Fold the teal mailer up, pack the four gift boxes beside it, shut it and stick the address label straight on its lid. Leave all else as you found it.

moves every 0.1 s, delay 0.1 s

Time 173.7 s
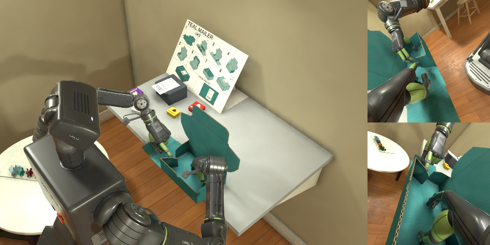C545 R512807478501600500468500595064t515507624i524585625m507586625r490540561l479540555e516774383 L470806515500600501432500574000t532417587i523355594m506460564r490462558l479462555e382742532

Rr500500502 Li508504505
Rr500500502l500500502 Li509504505
Rr500500502 Li509504504
Rt501500501m500501501l500499501 Li505503503
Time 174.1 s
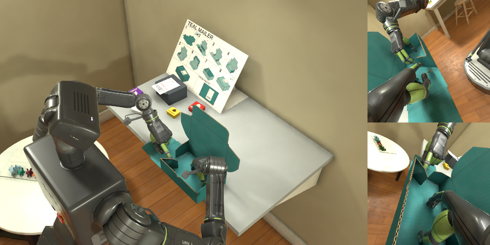C545 R512807478501600500468500595064t515507624i524585625m507586624r490540563l479540557e516774383 L471806515500600501433500574000t532417587i530359599m506460564r490462558l479462555e384742533

Rr500500501 L500500499i500499500
Rl501500501 L500501499i493495495
Rr500500501 Li491491490
Li491495493
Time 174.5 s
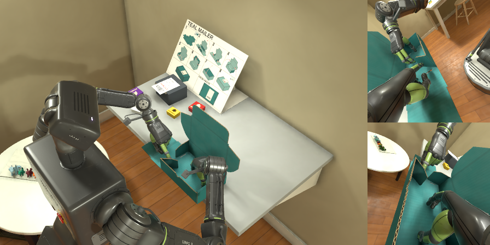C545 R512807478501600500468501595065t515506624i524586625m507585625r490540564l479539558e516774383 L470806515500600501433500574000t532417587i528358599m506460564r490462558l479462555e384742533

Li492497495
Li497497495
Li503500499
L503498496501503501500i509503503e508496502
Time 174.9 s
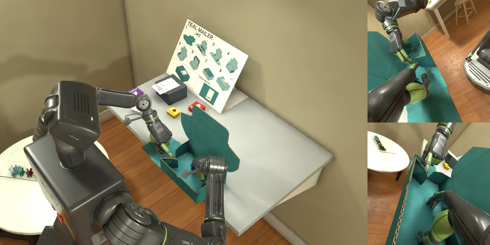C545 R512807478501600500468501595065t515506624i524586625m507585625r490540565l479540559e516774383 L470806515500600501433500574000t532417587i520353592m506460564r490462558l479462555e384742533

L510497487503510502500i509507508
L513498481503514503500i509504505
L509499482503512503500i509504505
L504499487502508501500i505504505
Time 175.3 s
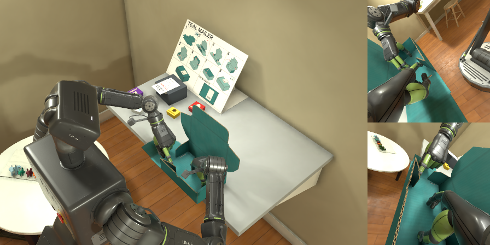C545 R512807478501600500468501595065t515506624i524587625m507585625r490540565l479540559e516774383 L474806509497600505446494584000t532417587i531359599m506460564r490462558l479462555e392742533

L501499491501504500500i500503504
L498500493i495498499
L497500494i493493492
L497500499500498500500i492493491
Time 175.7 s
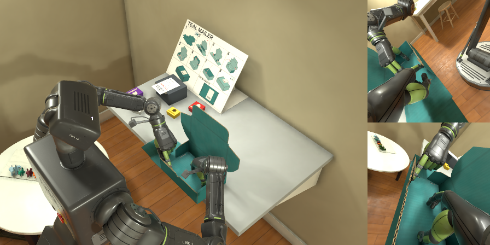C545 R512807478501600500468501595065t515506624i524587625m507585625r490540565l479540559e516774383 L474806507497600506448494585000t532417587i526361603m506460564r490462558l479462555e393742533

L497500512498493499500i496496495
L494500523497487498500i501496495
L485500525497484497500i507496496
L474500521496483496500i507497496
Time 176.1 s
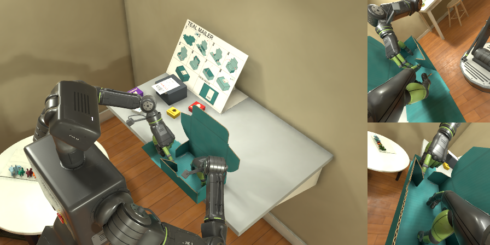C545 R512807478501600500468501595065t515506624i524587625m507585625r490540565l479540559e516774383 L471806514499600502434498575000t532417587i523355596m506460564r490462558l479462555e385742533

L461497515496484495500
L453495508495485495500i501502502
L455495505494485495500
L464497503493485495500
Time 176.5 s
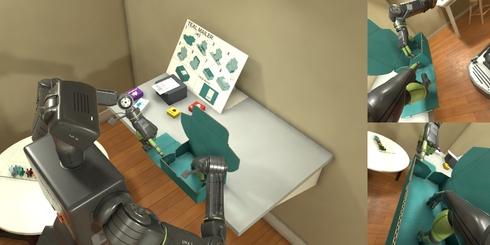C545 R512807478501600500468501595065t515506624i524587625m507585625r490540565l479540559e516774383 L454805519506600495420508560000t532417587i527355595m506460564r490462558l479462555e367737530

L475499502492485496500
L484500501490485497500
L490501500490485497500
L493502499490485497500
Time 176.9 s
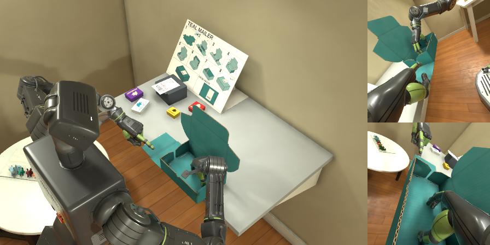C545 R512807478501600500468501595065t514506624i524587625m507585625r490540565l479540559e516774383 L444805520515597483409520535000t532417587i527356597m506460564r490462558l479462555e351729525

L495503498489485497500
L495503498489485497500
L495502498490485497500
L496501498491487497500
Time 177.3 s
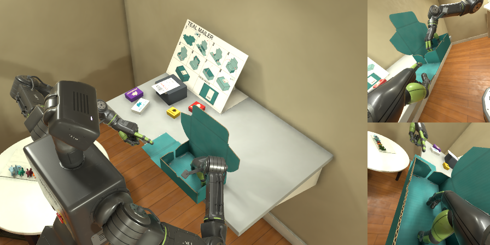C545 R512807478501600500468501595065t514506624i524587625m507585625r490540565l479540559e516774383 L442806519524593473405528512000t532417587i527356597m506460564r490462558l479462555e348728523

L498501498494491498500
L500500498496494499500
L500500498497495499500
L500500499497496500500
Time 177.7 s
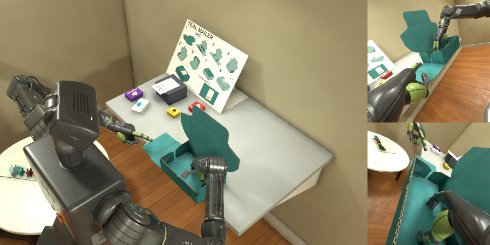C545 R512807478501600500468501595065t514506624i524587625m507585625r490540565l479540559e516774383 L441806518530590468405531497000t532417587i527356597m506460564r490462558l479462555e346726522

L500500498497496499500e496504497
L500500498497496499500
L499501497496494499500
L499500498495493499500
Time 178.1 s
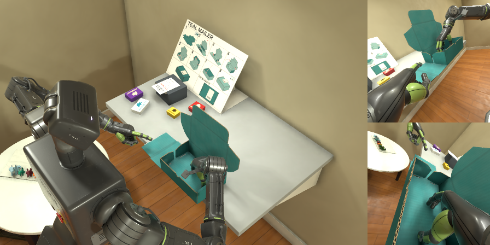C545 R512807478501600500468501595065t514506624i524587625m507585625r490540565l479540559e516774383 L441806517533588466406531489000t532417587i527356597m506460564r490462558l479462555e344727521

L499500498495492498500
L499501498495492498500
L498501498493491498500
L498500498491488498500
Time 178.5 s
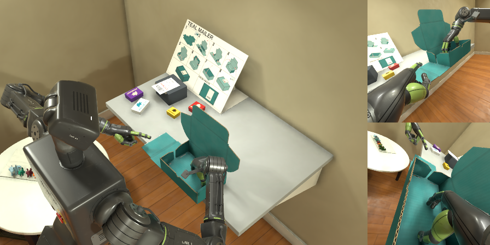C545 R512807478501600500468501595065t514507624i524587625m507585625r490540565l479540559e516774383 L440806517540584463409532475000t532417587i527356597m506460564r490462558l479462555e340732516

L497501496490485498500e483519477
L498501495490485497500e482522473
L498501496489485497500e485522473
L499500496489485497500e487520473
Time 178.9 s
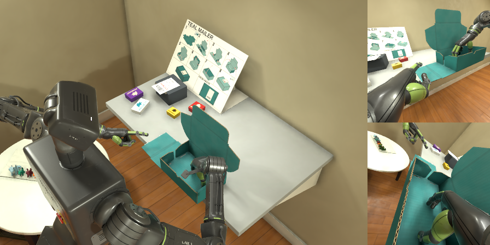C545 R512807478501600500468501595065t514507624i524587625m506586625r490540565l479540559e516774383 L439807515551576461418530452000t532417587i527356597m506460564r490462558l479462555e333739507

L500500496490485497500e489518474
L500500496490485497500e491516475
L500500496490485497500e492514476
L500499497490485497500e493512477
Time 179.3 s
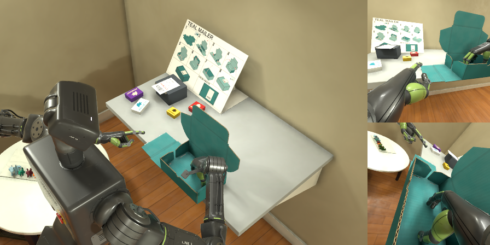C545 R512807478501600500468501595065t514507624i524587625m506586625r490540565l479540559e516774383 L438806514563567462433524430000t532417587i527356597m506460564r490462558l479462555e328747496

L500499497489485497500
L500499496489485497500
L501499496490485497500
L502498497490485497500e498505489
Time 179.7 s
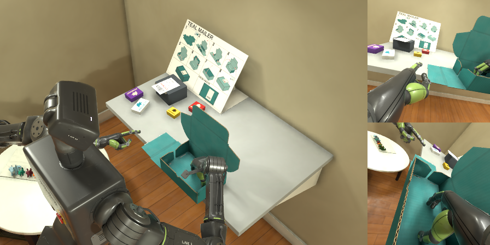C545 R512807478501600500468501595065t514507624i524587625m506586625r490540565l479540559e516774383 L438806513575558468452514413000t532417587i527356597m506460564r490462558l479462555e326752487

L502498498490486497500
L502498498490486497500
L501499498492489499500
hold
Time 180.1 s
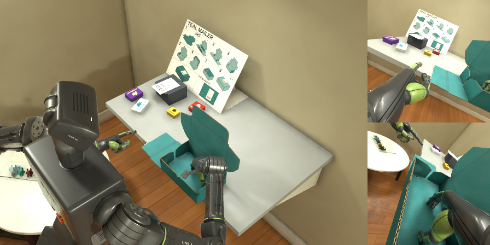C545 R512807478501600500468501595065t514507624i524587625m506586625r490540565l479540559e516774383 L439805512583551477472501404000t532417587i527356597m506460564r490462558l479462555e325754482

hold
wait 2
L502499500
L503499501
hold
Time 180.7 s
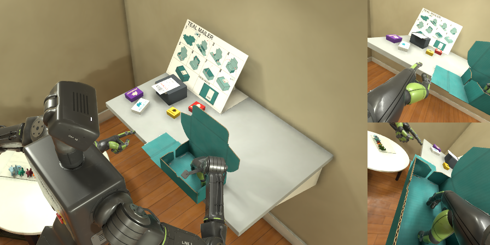C545 R512807478501600500468501595065t514507624i524587625m506586625r490540565l479540559e516774383 L439805512583550477474500403000t532417587i527356597m506460564r490462558l479462555e325753483

hold
hold
Li500501501
Lt499508511i499507508m500502507
Lt497528530i499514514m499498528r500500502
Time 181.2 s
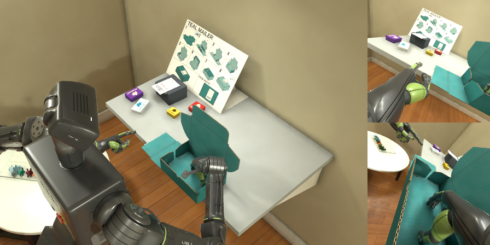C545 R512807478501600500468501595065t514507624i524587625m506586625r490540565l479540559e516774383 L439805512583550477474500403000t532417587i527357597m506460564r490462558l479462555e325753483

Lt491565539i497529523m499473554r500500504l500500501
Lt487580527i498530520m501441552r500498506l500499503
Lt487563510m501443532r500498505l500500502
Lt491539496i499512505m501463508
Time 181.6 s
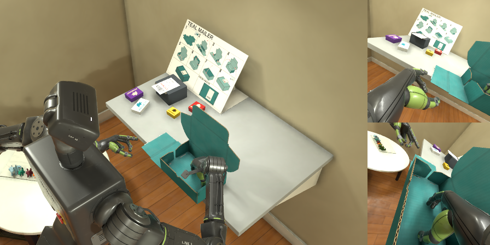C545 R512807478501600500468501595065t514507624i524587625m506586625r490540565l479540559e516774383 L439805512583550477474500403065t522485628i524387621m505423623r490461563l479462557e325753483

Lt496518496m501481500l500500501
Lr500499501
hold
L502500500t499492501i500508502m500506500r500500501l500499502
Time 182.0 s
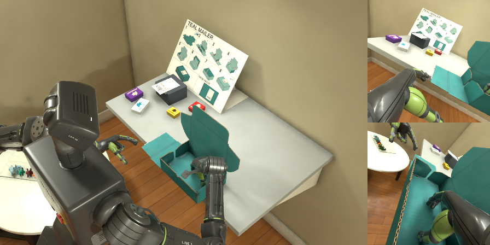C545 R512807478501600500468501595065t514507624i524587625m506586625r490540565l479540559e516774383 L439805512583550477474500403096t516512623i524395624m507394626r490460565l478462558e325753483

L503504501500501500500t499486501i500516501m500511499
L503508502t500485501i500515501m500511500
L504509502500501499500t500488500i500511500m500512500
L504509502500501500500t500488500i500511500m500512500
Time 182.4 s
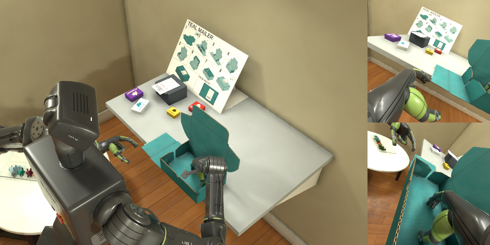C545 R512807478501600500468501595065t514507624i524587625m506586625r490540565l479540559e516774383 L440807513583550477473500404075t515497624i524410625m507405625r490460566l478461560e326755483

L504509502500501500500t500493500i500505500m500512500
L504509502500502500500t500494500i500504500m500505500
L503510502t500501500
L503509502500501500500t500493500i500504500m500502500r500500499l501500499
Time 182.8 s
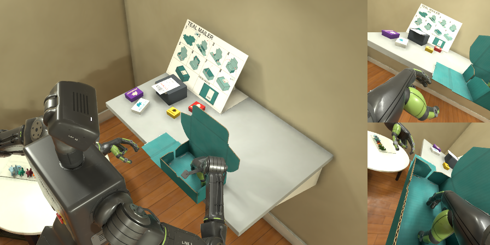C545 R512807478501600500468501595065t514507624i524587625m506586625r490540565l479540559e516774383 L441811514583550475471500404056t515488624i524417626m507417625r490460566l478461560e328759482

L504509502t500498500i500502500r500499500l501500500
L505509502500501500500t500491499i500504499m500505499r500500499l501500499
L512506502t500502500i501500500m500501500r500500501l500500501
L519503503501500501500t500502500i500499500
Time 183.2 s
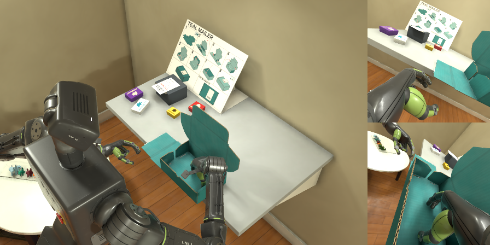C545 R512807478501600500468501595065t514507624i524587625m506586625r490540565l479540559e516774383 L443815515583549473470500405047t515483624i523421625m507420625r490460566l479461559e330763481

L522501503e513506519
L521498502501501500500e512505516
L513487502505506500500e505497513
L504477503510510499500e497489510
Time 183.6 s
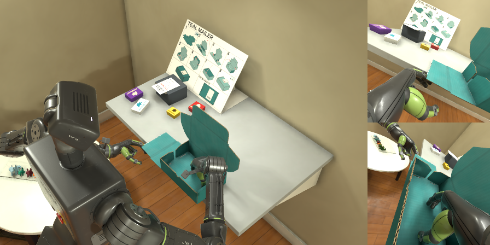C545 R512807478501600500468501595065t514507624i524587625m507586625r490540565l479540559e516774383 L451814516582550472466504406052t515486624i523420625m507420625r490460567l479461560e336765489

L501478502513512498500
L502486501513513498500
L502490502513513497500
L503491502513513497500i501500500
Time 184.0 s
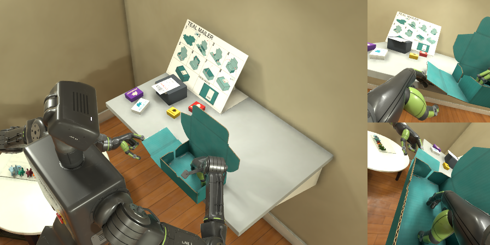C545 R512807478501600500468501595065t514507624i524587625m506585625r490540565l479540559e516774383 L451807516578553468451521415052t515486624i523420625m507420625r490460567l479461560e335763490

L503492502513513497500
L504491502513514497500e506508498
L504491502513514498500e507506503
L504491503513513497500e508506504
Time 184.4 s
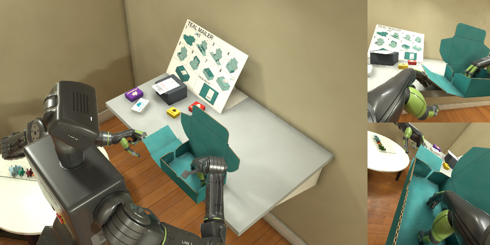C545 R512807478501600500468501595065t514507624i524587625m506586625r490540565l479540559e516774383 L452804517574556463437539433052t515486624i524420625m507420625r490460567l479461560e337768486

L504492502511513496500e510508504
L505492501511514496500
L505493500511515496500
L506493499511515496500
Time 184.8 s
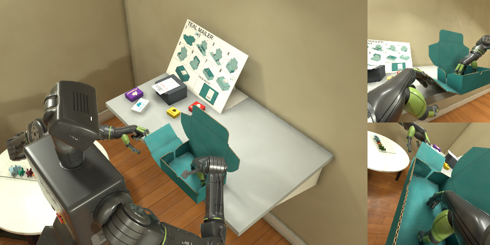C545 R512807478501600500468501595065t514507624i524587625m506585625r490540565l479540559e516774383 L453801518569559459428553455052t515486624i524420625m507420625r490460567l479461560e341771488

L506493499510515495500
L506493500510515495500
L507492500510514496500
L507491500511514496500
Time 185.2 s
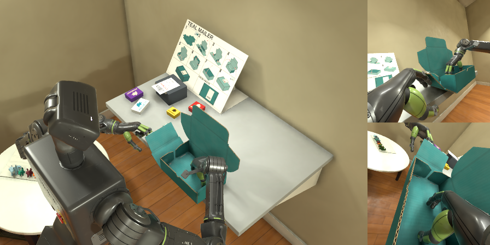C545 R512807478501600500468501595065t514506624i524587625m506585625r490540565l479540559e516774383 L455798518564561453425564481051t515486624i524420625m507420625r490460567l479461560e348774493

L507492499511515495500
L508492498510515495500i500499500
L510493497510514494500e520501516
L512493496510514493500e521501515
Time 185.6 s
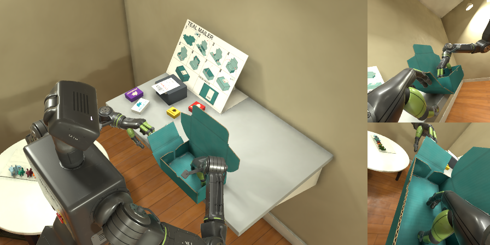C545 R512807478501600500468501595065t514506624i524587625m507585625r490540565l479540559e516774383 L458794517558564450431571511051t515486624i524420625m507420625r490460567l479461560e358775501

L512493495509515493500
L512494495509515493500
L513493495510514493500
L515492493509514494500
